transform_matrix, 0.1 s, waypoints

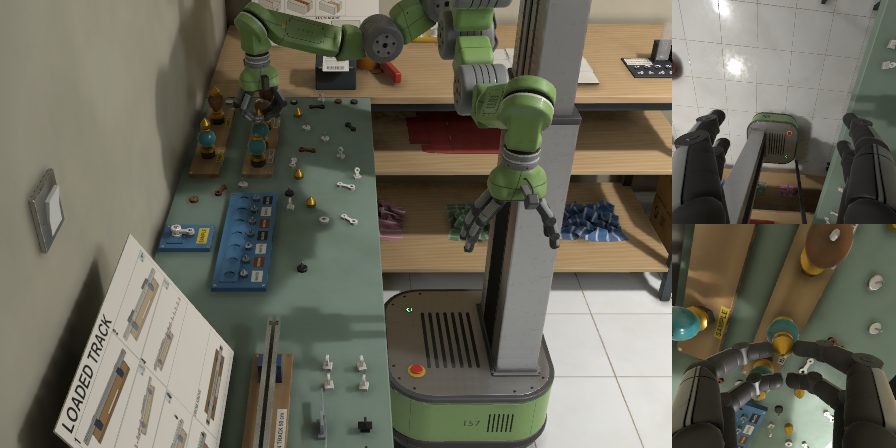R 541 -113 100, -1 -1 -100, -90 -43 1, 17, tips 18 -17 130, 18 16 130, -18 9 127, -18 -9 127. L 54 566 209, 0 0 -100, 100 7 0, 126, tips 18 74 147, 18 -74 147, -18 -74 147, -18 74 147. Base. Camera 348 1728 1016, 0 -83 -56, -100 0 -1
right matrix: 0.435 -0.900 -0.008 0.541 -0.900 -0.435 -0.009 -0.113 0.005 0.012 -1.000 0.100; gripper: 0.017; thumb: 0.018 -0.017 0.130; index: 0.018 0.016 0.130; middle: -0.018 0.009 0.127; ring: -0.018 -0.009 0.127
left matrix: -0.066 0.998 0.002 0.054 0.998 0.066 -0.001 0.566 -0.001 0.002 -1.000 0.209; gripper: 0.126; thumb: 0.018 0.074 0.147; index: 0.018 -0.074 0.147; middle: -0.018 -0.074 0.147; ring: -0.018 0.074 0.147
base: 0.000 0.000 0.000

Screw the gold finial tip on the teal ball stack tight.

right matrix: -0.318 -0.948 -0.009 0.553 -0.948 0.318 0.004 -0.113 -0.001 0.009 -1.000 0.100; gripper: 0.003; thumb: 0.018 -0.009 0.127; index: 0.018 0.006 0.126; middle: -0.018 0.005 0.126; ring: -0.018 -0.005 0.126
left matrix: -0.066 0.998 0.003 0.054 0.998 0.066 0.000 0.565 0.000 0.003 -1.000 0.210
base: 0.000 0.001 0.000
